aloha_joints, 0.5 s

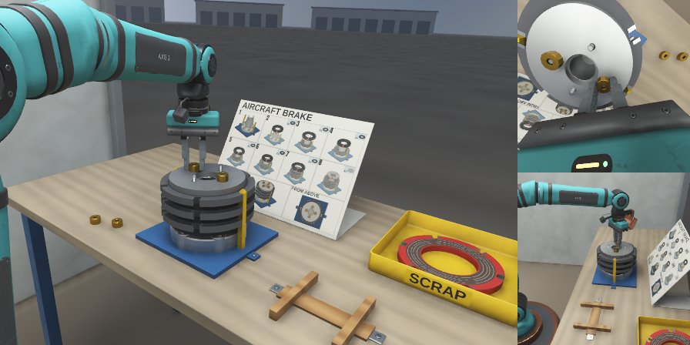R joints 2 1 98 0 81 -19, 665 -22 174, 0 0 -100, -29 96 0, 23. Camera -147 -336 482, 92 18 -35, 21 -98 4
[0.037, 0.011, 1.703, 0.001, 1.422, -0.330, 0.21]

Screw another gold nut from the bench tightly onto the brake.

[0.036, 0.011, 1.703, -0.001, 1.423, 0.878, 0.00]
